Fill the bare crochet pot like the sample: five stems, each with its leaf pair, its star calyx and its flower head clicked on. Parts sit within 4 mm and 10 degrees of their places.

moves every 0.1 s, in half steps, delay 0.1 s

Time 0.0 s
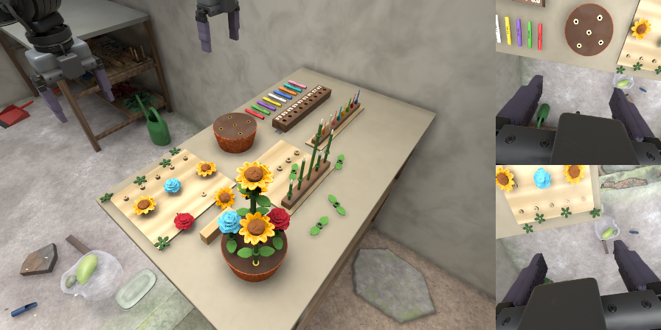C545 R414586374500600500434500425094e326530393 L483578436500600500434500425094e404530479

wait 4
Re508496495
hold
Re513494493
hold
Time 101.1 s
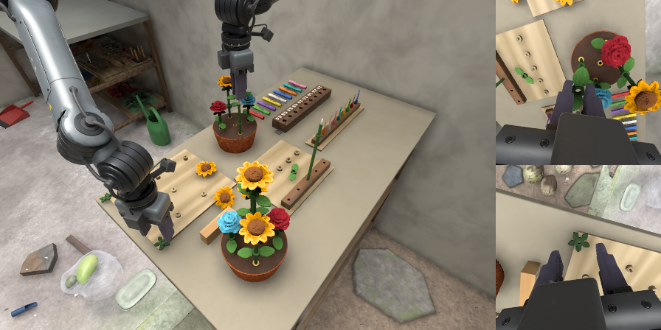C545 R449641329500600500404500526048e407529382 L495605413501600500463501593017e566527461

L498534502e474502522
L498524500e479500518
Le493500507
L502502498500500500500
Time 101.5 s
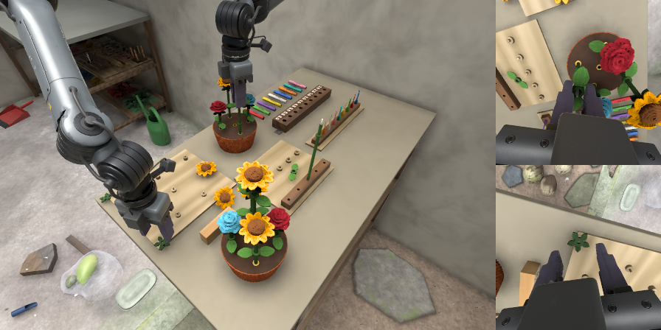C545 R449641329500600500404500526048e407529382 L495610413501600500463500593017e562527464

hold
hold
R500514502 L498514500
R500530502500502498500 L500528500
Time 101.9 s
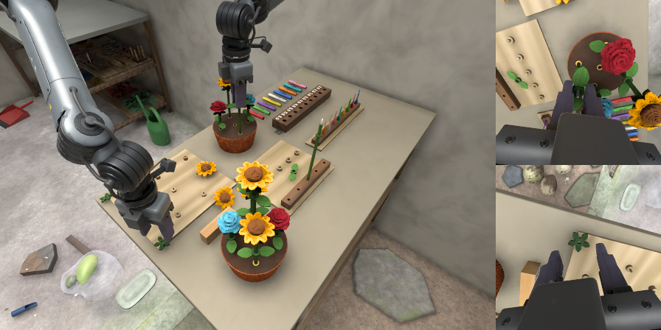C545 R449643329500600500404500527048e408529381 L495612413500600500463500593017e561527465

R502538502 L500536502
R500538500 L500538500
R500530498498500500500 L500538500
R500520500 L500536500
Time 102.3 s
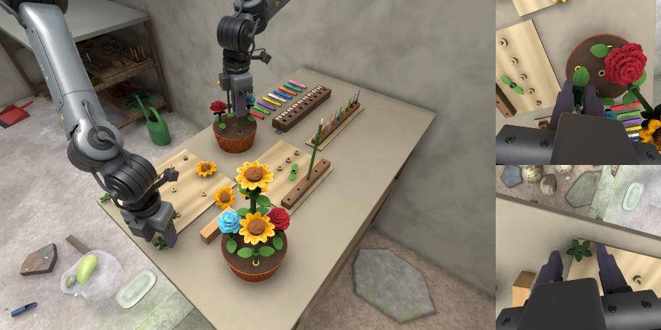C545 R449650329501600500404501527048e414529378 L495621413501600500463500593017e557528466

R500512500 L500530500
R500506500 L500524500
L500514500
hold
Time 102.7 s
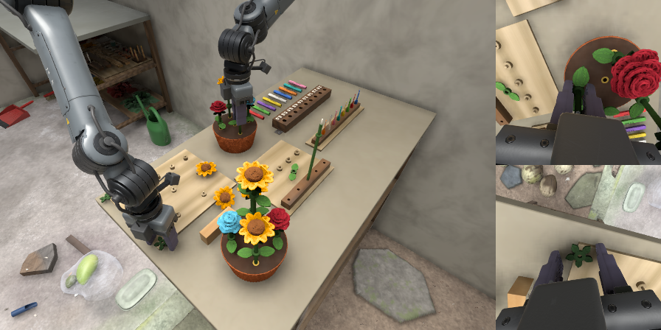C545 R449652329500600500404501527048e416529377 L495625413500600500463500593017e554528466

hold
R500500500500500500482 L500500500500500500513
hold
hold
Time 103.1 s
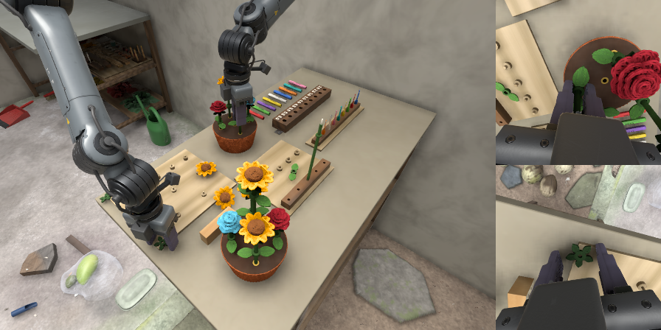C545 R449652329500600500404501527044e416529377 L495625413500600500463500593017e554528466

hold
hold
hold
R500500500500500500493
R500500500500500500504
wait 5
R505482508 L500476500
R512462521500498500500 L500450500
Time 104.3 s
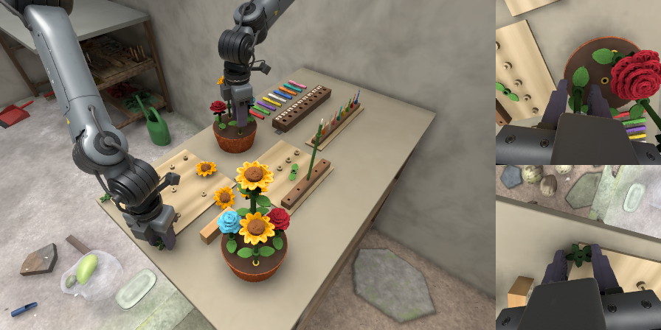C545 R450651329500600500404501527035e414529379 L495624413500600500463500593030e555528466

R522450544500496500500 L500426500
R533442563500496500500e451502558 L502412500
R540444577500494500500 L504426500
R543448581502494500500 L509448493500498500500
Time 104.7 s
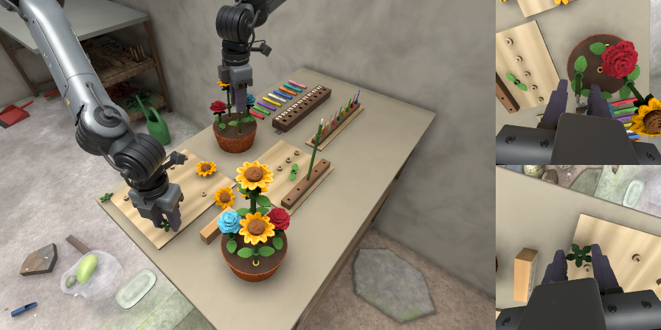C545 R457638342501600499403501524035e404529391 L495606413500600500463500593030e564527463

R545450585502494500500 L530464475500490500500
R545452585500494500500 L555472455500484500497
R547454584500494500500 L570476444500482500500
R547456584 L579480437498478500500
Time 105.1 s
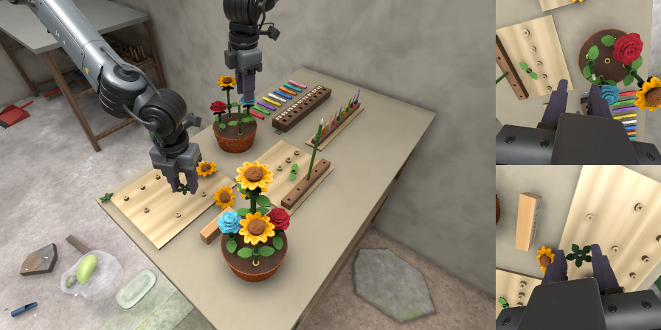C545 R465628359501600499402501520035e399529402 L503600406500600500455500589030e565525469

R547456584500496502500 L583482433498476500500
R545458587500494502500 L583484433498478500497
R545458585500494500500e492498501 L585484431498478500500
R545456583500494500500e498500494 L585484431498476500500
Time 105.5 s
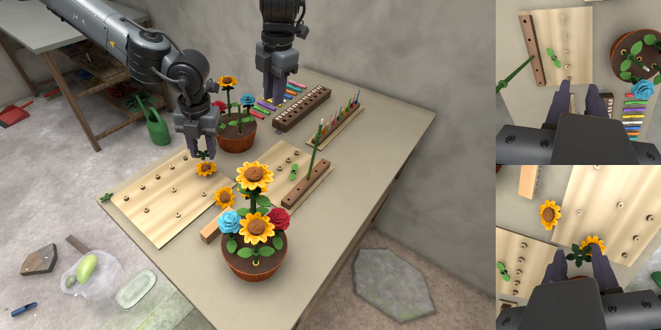C545 R475619378500600500401500516035e397528405 L522596392499600499440500580024e552525475

R545456581500494500500e505502490 L583484433500478502500
R547458584502494500500e513504487 L579486437500480502500
R545458583502494500500 L560490449498482500500
R544460577500494500500 L541492464498488498500
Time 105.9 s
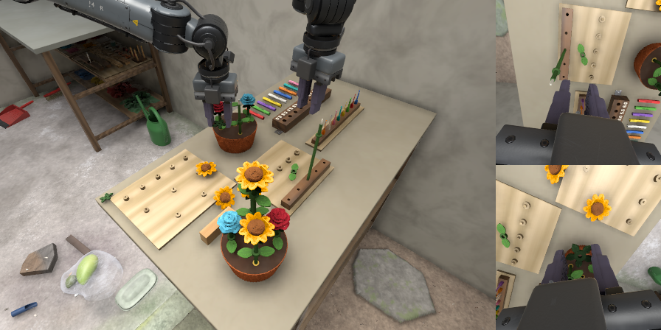C545 R485609396500600500401500512035e399529401 L539592378497600499428499569024e540529468

R535468563500496500500 L521496482500494498500
R524478542
R510490521
hold
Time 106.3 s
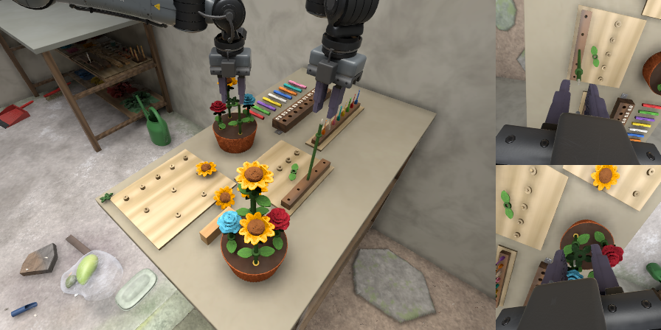C545 R492603408500600500400500509035e403530399 L543592375498600498425500566024e540529465

hold
hold
R509500513
R518500525
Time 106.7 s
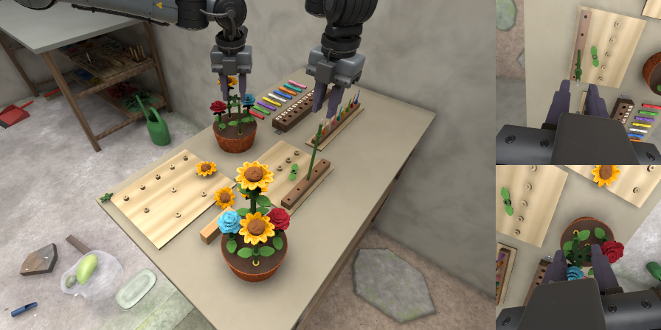C545 R493602411500600500400500509035e404530399 L543592375498600498425500566024e540529465

R516510523
R509522513
R502524506
R502520502
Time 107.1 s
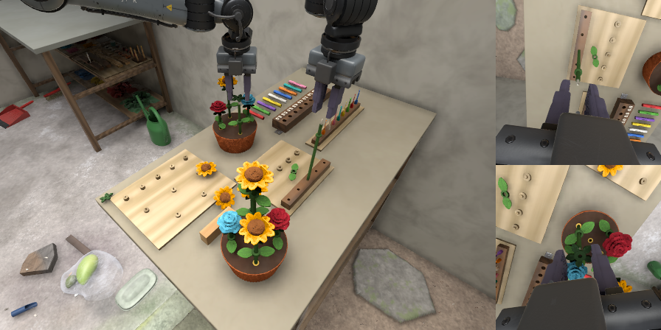C545 R495607413500600500400500509035e408531399 L543592375498600498425500566024e540529465

hold
hold
hold
hold
R500508498
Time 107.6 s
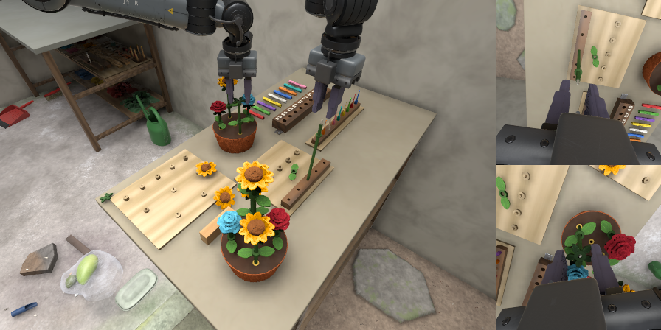C545 R495607413500600500400500509035e408531399 L543592375498600498425500566024e540529465

R498514498500498500512
R500510500
hold
hold
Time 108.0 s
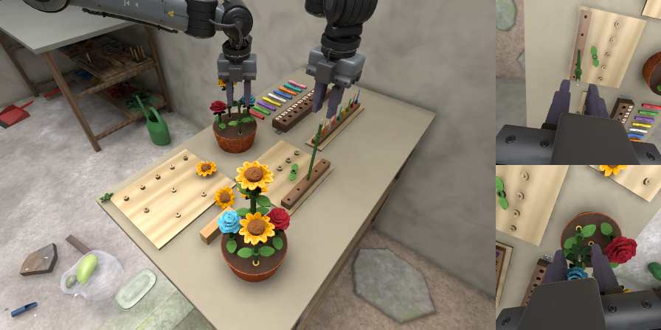C545 R495609413500600500400500508037e409531399 L543592375498600498425500566024e540529465

hold
hold
R500498500
R500482500
R498466496500500500503
